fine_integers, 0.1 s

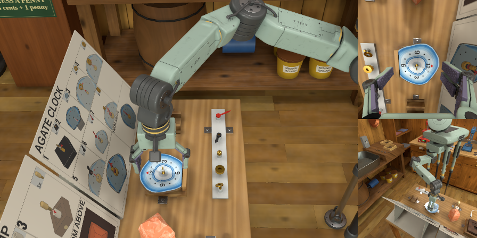R 655 429 71, 0 0 -100, 94 35 0, 106. Camera 347 964 899, 29 -62 -73, -93 -37 -5
65536,42853,7119,-17851,-25817,13,10556

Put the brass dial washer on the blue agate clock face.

61419,42141,8619,-17054,-26351,14,6562
